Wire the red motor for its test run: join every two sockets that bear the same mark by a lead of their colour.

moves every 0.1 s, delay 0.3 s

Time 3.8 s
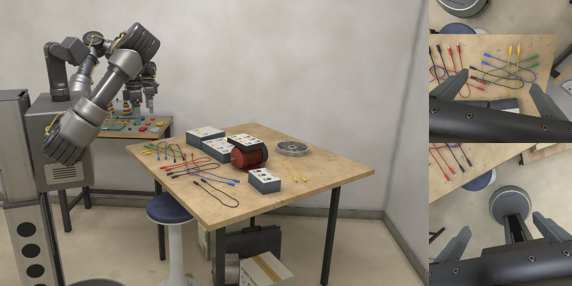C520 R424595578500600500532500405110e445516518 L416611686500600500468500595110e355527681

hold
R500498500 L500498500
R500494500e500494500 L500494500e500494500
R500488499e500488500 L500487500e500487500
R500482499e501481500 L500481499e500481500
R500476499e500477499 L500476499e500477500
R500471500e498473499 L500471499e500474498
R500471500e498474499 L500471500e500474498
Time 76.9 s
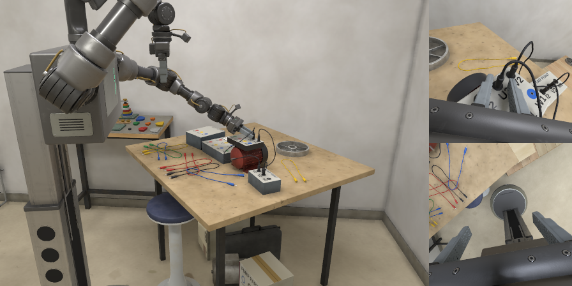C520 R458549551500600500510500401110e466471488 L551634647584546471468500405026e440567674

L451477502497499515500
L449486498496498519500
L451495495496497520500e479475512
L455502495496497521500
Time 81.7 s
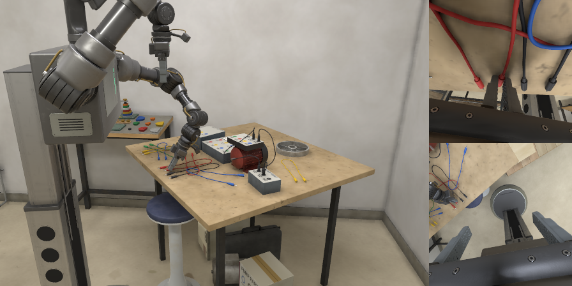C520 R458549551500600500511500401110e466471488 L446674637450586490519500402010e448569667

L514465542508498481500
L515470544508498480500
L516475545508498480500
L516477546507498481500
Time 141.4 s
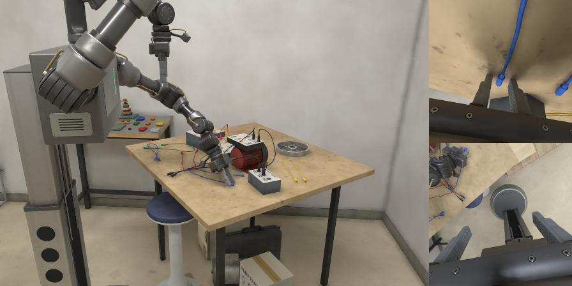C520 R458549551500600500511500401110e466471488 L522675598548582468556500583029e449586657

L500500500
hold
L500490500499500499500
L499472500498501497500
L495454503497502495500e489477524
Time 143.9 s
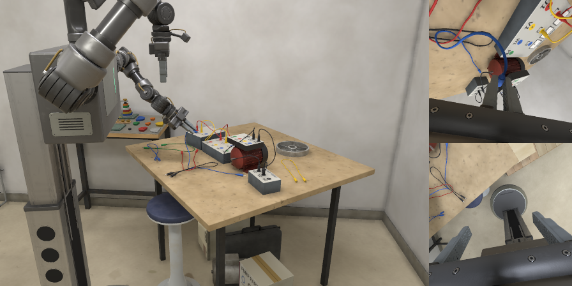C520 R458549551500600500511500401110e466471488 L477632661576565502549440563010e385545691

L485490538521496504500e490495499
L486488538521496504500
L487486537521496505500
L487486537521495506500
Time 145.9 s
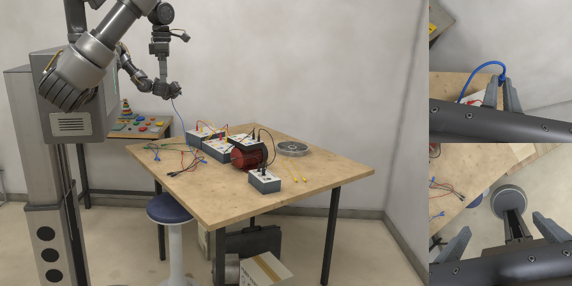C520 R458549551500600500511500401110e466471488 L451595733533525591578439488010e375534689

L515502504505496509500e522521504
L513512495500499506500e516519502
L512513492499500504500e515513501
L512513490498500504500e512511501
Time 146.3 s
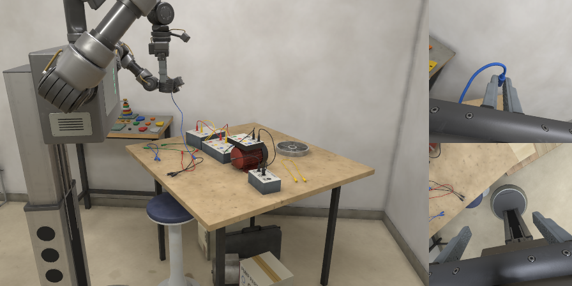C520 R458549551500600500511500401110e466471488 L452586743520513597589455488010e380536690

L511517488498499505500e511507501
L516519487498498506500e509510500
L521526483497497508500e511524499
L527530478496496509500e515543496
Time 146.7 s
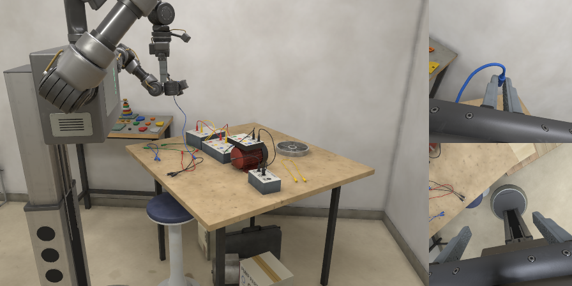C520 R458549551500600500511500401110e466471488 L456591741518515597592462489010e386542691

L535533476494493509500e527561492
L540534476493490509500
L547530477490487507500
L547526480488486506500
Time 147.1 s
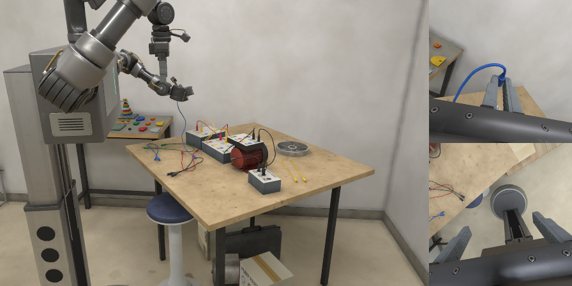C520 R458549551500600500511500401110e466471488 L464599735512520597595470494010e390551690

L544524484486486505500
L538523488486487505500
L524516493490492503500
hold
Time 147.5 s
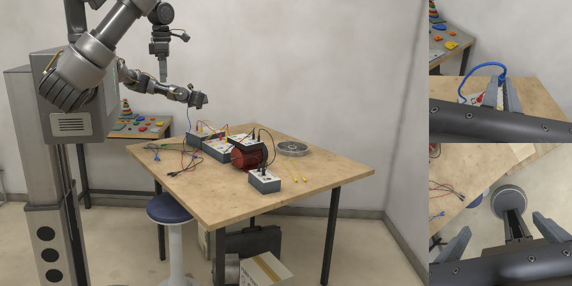C520 R458549551500600500511500401110e466471488 L481612727494533594597480513010e408577683

L500501500499500500500
hold
hold
hold
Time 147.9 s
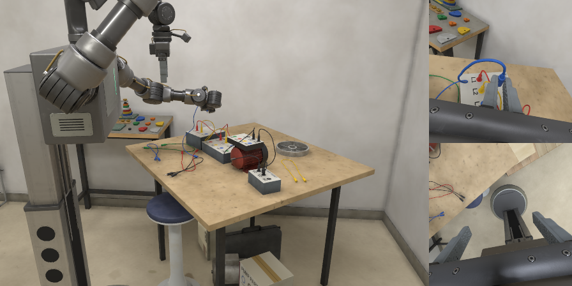C520 R458549551500600500511500401110e466471488 L492618724481545587595488527010e424586673

L510515501494496503500
L518530503488492505500
L521539505486492505500
L516535507490496504500
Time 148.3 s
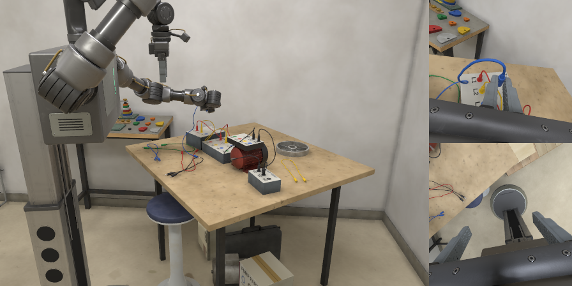C520 R458549551500600500511500401110e466471488 L491618724481545587595488527010e424586674

L508522505494499502500
L502509502
hold
hold
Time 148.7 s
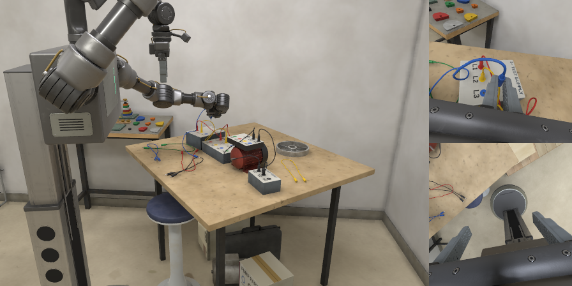C520 R458549551500600500510500401110e466471488 L498631726471556578593499536010e439588664

hold
hold
hold
hold
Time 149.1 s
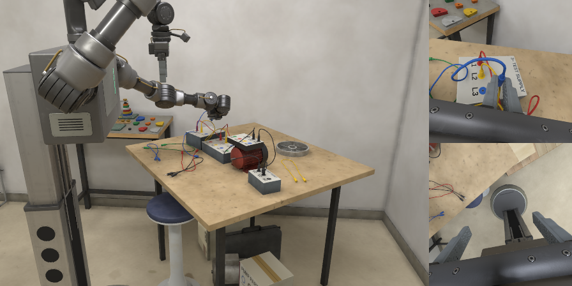C520 R458549551500600500511500401110e466471488 L498633727470558576593500536010e441588663

hold
hold
L488501498
L477503496
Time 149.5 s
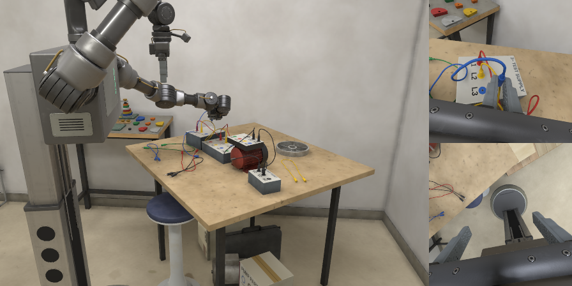C520 R458549551500600500511500401110e466471488 L498633727470557576593500536010e441588663

L476514496
L485524498
L494531499
L499529499
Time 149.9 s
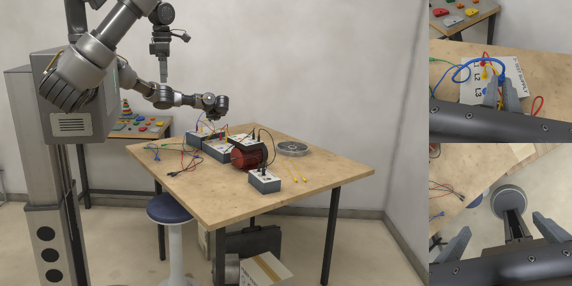C520 R458549551500600500511500401110e466471488 L495634726471557576593500536010e436590665

L501522499
L500514500
L499509500500500500500
L499507501
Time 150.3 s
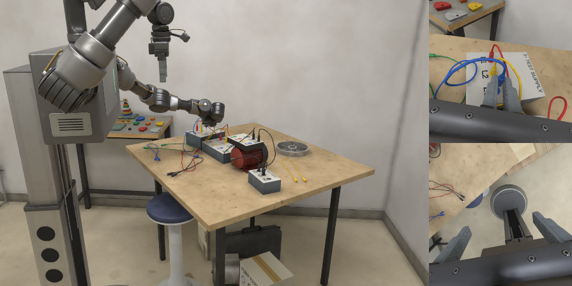C520 R458549551500600500511500401110e466471488 L491644725470557576593500537010e434594663

L500506501
L500505501
L500508500
L500511500
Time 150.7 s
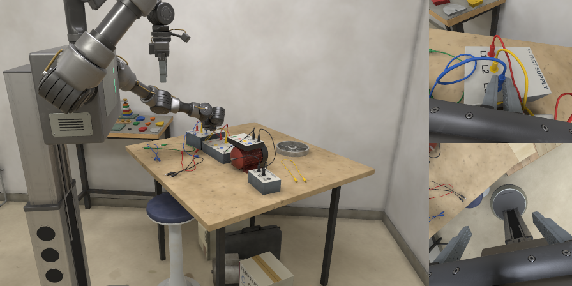C520 R458549551500600500511500401110e466471488 L490649726470557576593500537010e436594661

L501517500
L501519501
L501516501
L501512501
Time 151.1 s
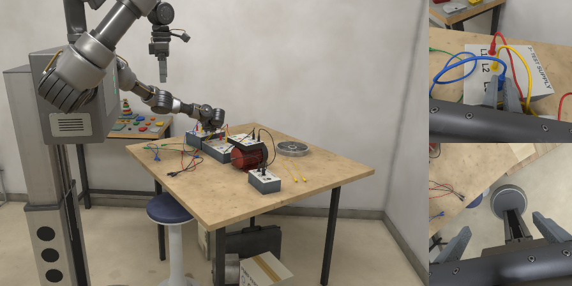C520 R458549551500600500511500401110e466471488 L490651726470557577593500537010e437595660

hold
hold
L501506501
L501501501497501500515
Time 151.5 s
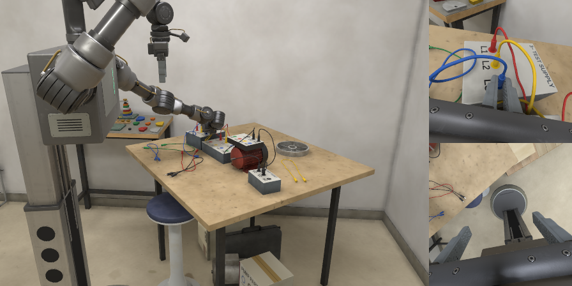C520 R457549550500600501511501401110e466471488 L490653726469556577593499537010e440595658

L501500501
hold
hold
L500495497
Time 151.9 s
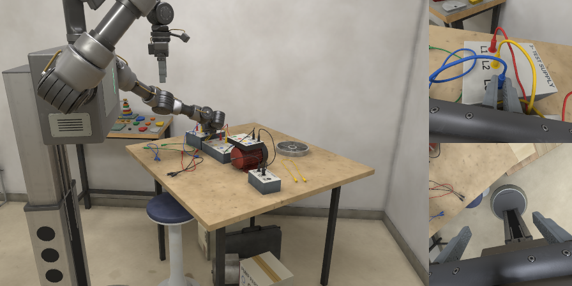C520 R458549551500600500511500401110e466471488 L490653726470556577593500537011e439595659

L503482491502502499500
L506469486504505499500
L506464483507510499503
L504467483509514499500
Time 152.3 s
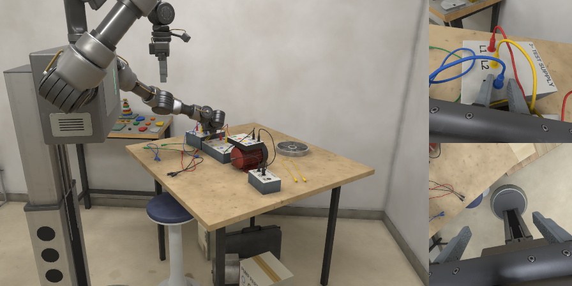C520 R458549551500600500510500401110e466471488 L491653726470557576593500537025e438595660

L502473483510517499500
L500477484509519500500
L499482484507519500500
L497485484505520501500
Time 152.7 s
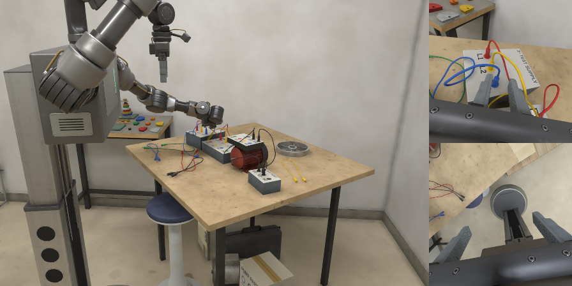C520 R458549551500600500511500401110e466471488 L493641720480551583597496525028e428594666

L496486483504520501500
L494487482502521501500
L493487480501521501500
L492487478499521501500
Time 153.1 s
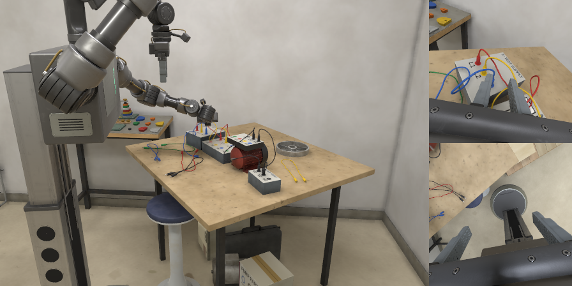C520 R458549551500600500511500401110e466471488 L493633714503543590600494500028e418587675

L492488477497520502500
L492490476495520502500
L491492474494519502500
L490493473493519501500
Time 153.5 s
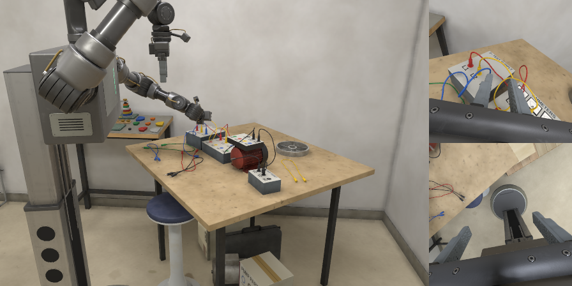C520 R458549551500600500511500401110e466471488 L490628706527541587596496472028e408576683

L490495471492519502500e476473509
L490496471491519502500e479471507
L490500470490518503500
L489502469488517504500
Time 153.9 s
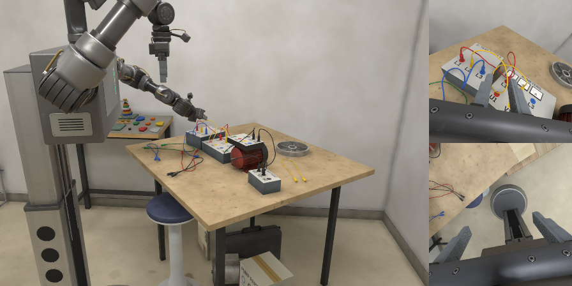C520 R458549551500600500511500401110e466471488 L487624696548548574585495448028e398566687

L488505469487516504500
L487506469486515505500
L487508469485513505500
L487509469484512506500
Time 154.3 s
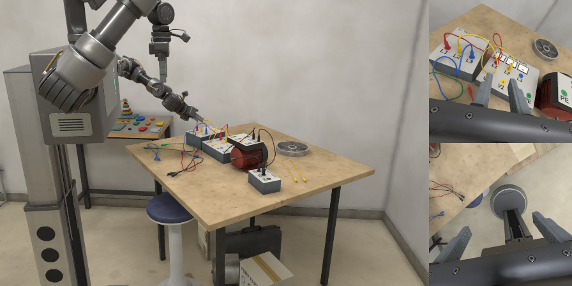C520 R458549551500600500511500401110e466471488 L483624684561558553571490430028e391554690

L486510469483511507500
L486511469483510507500
L486511469483508508500
L486512469483506509500
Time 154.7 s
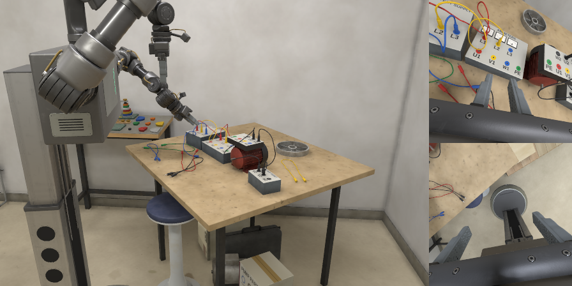C520 R458549551500600500511500401110e466471488 L478627672565570529558479421028e388545691

L486511470482505510500
L486512469482504511500
L486512469483502511500
L485513469483501512500
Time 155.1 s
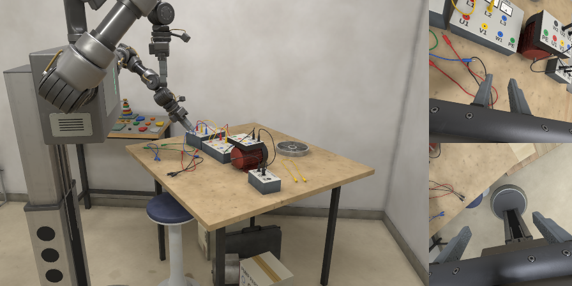C520 R458549551500600500511500401110e466471488 L473631660559581504552466421028e388541691

L485513469484500514500
L485513468486500515500
L485514466488499517500
L484516466489499518500
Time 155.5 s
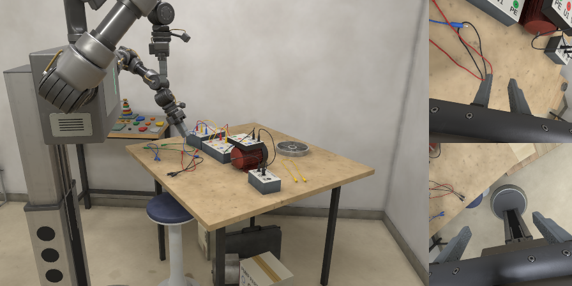C520 R458549551500600500511500401110e466471488 L467636648547587483555456429028e389545691

L485518466492498519500
L485521466495498520500
L486526468500499520500
L487529473504499520500e542542480
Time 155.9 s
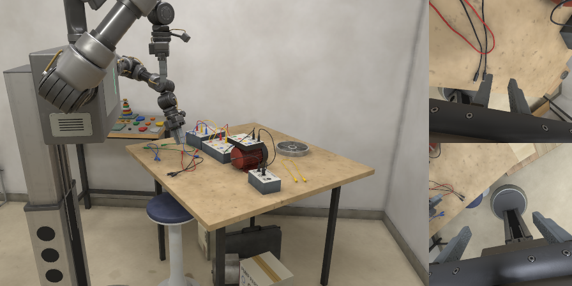C520 R458549551500600500511500401110e466471488 L461641635528590467565457437028e393557690

L489532481508500518500e546533478
L492532488512500516500e547523479
L494529494512500513500e543516480
L497522498511500510500e535510483
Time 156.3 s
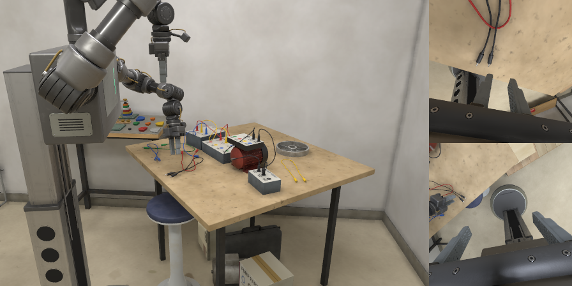C520 R458549551500600500511500401110e466471488 L456651623504594465575474440028e406575684

L498513501507500505500e520505490
hold
hold
L500499500
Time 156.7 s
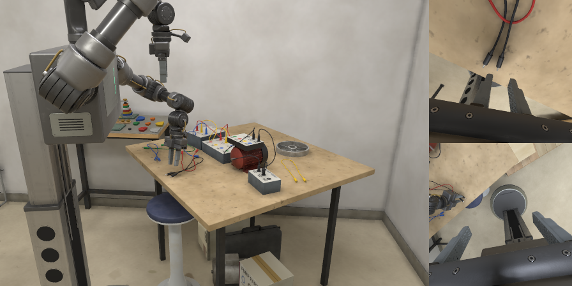C520 R458549551500600500511500401110e466471488 L453662620487597479578497438028e422582676

hold
L501503500497501503489
L501508501493502507500e505497499
L502514502489503510500e510496498
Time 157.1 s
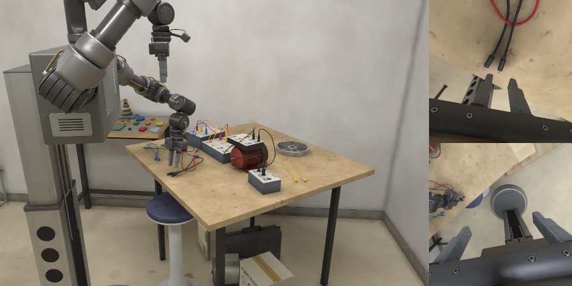C520 R458549551500600500511500401110e466471488 L453663620485597481578500438028e424583675

L502519504487504511500e514498495
L502522503488504509500e515502492
L502522501493502505500e513502492
L501518501497501502500e509502494
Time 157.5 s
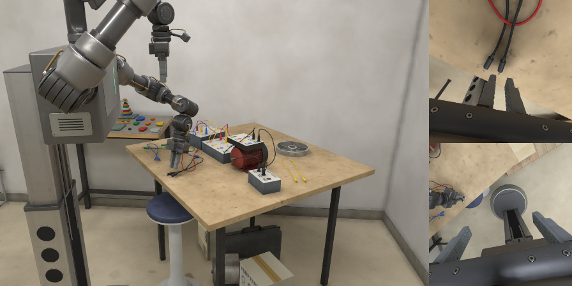C520 R458549551500600500511500401110e466471488 L453666621478594474577501436017e426582675

Le504501497
L499502500
hold
L500500500501499500483
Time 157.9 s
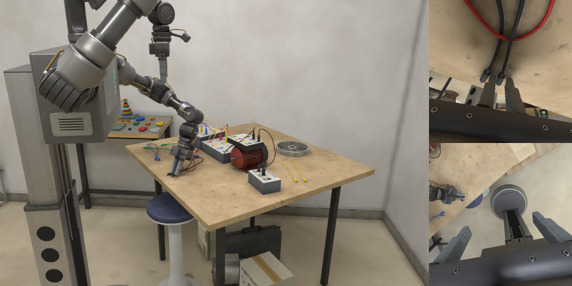C520 R458549551500600500511500401110e466471488 L454675621468588465574500433017e431583672

hold
L500500500500500500500
hold
hold
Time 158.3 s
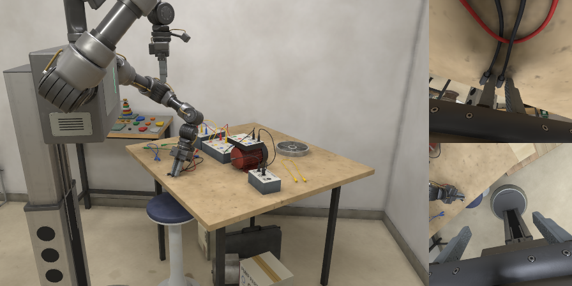C520 R458549551500600500511500401110e466471488 L454675621468588465574500433017e431583672

hold
L501490499499499498500
L502472498497498496500
L505457492493498492500
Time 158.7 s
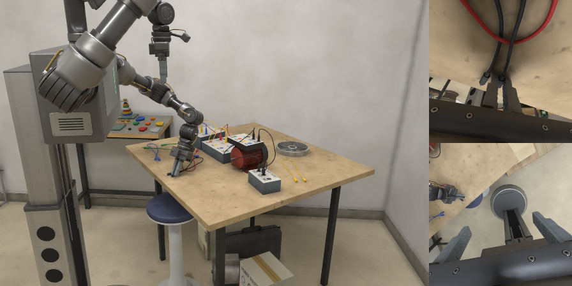C520 R458549551500600500511500401110e466471488 L454675621468588465574500433010e431583672

L509452484489498489500
L509462483489498489500
L505479489
hold
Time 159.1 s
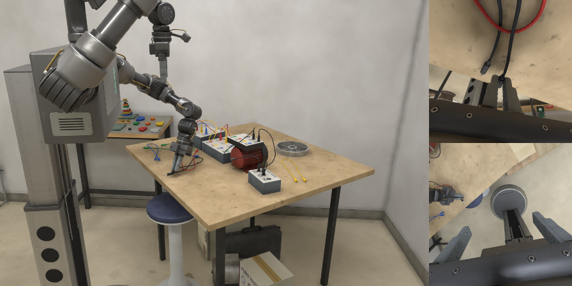C520 R458549551500600500511500401110e466471488 L455666621474588461576493435010e427578676

L501500499
hold
hold
hold
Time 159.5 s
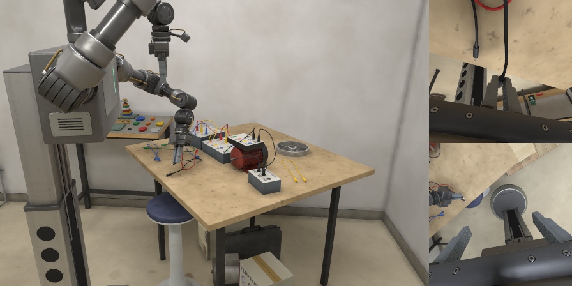C520 R458549551500600500511500401110e466471488 L457656616483586452575480437010e422574680

hold
L508490485494500494500
L517481470488500489500
L523476459484500486500
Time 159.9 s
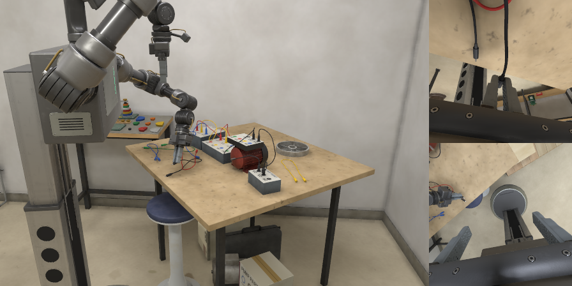C520 R458549551500600500511500401110e466471488 L457657616483586452575480437010e422574680

L523477456484501486500
L523478454484503485500
L524477455484505485500
L523476457485507485500
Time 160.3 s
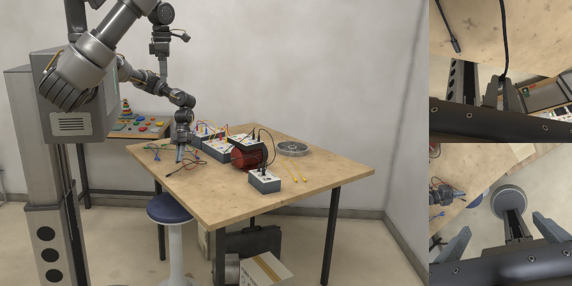C520 R458549551500600500511500401110e466471488 L463651607493581442572464441010e420574680

L522473458486508485500e514509491
L520471460488508485500
L519468464489509484500
L517466467489509484500
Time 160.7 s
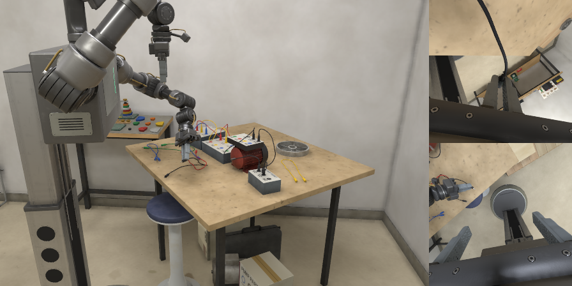C520 R458549551500600500511500401110e466471488 L472642590503568427559440447010e422579678

L515464471490510483500
L514463474491510483500
L513462477493510483500
L512460479493509482500
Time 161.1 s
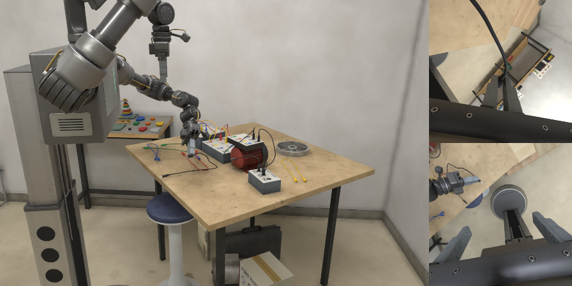C520 R458549551500600500511500401110e466471488 L479630575507555417538421451010e428581674

L511460481494508482500
L510460483494508481500
L510459484495508480500
L510460485496507480500
